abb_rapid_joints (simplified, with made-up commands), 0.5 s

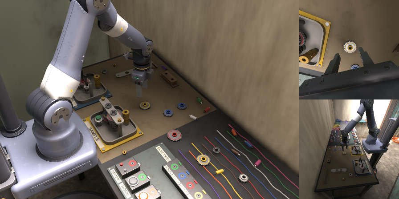R joints -15 39 96 1 44 68, 467 115 96, 0 1 -100, 80 60 1, 53. Torso joints 585. Base. Camera -48 -752 939, 40 63 -67, 85 -53 1
MoveAbsJ [-15.4,39.3,96.4,0.9,43.9,67.7], v10, fine, tool0;
g_MoveTo 53.4;
Set_torso [585.3];
Set_base [0.0,0.0,0.0];

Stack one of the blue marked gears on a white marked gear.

MoveAbsJ [-2.7,48.0,86.7,-0.1,45.0,54.8], v300, fine, tool0;
Set_base [-0.1,-0.1,0.0];
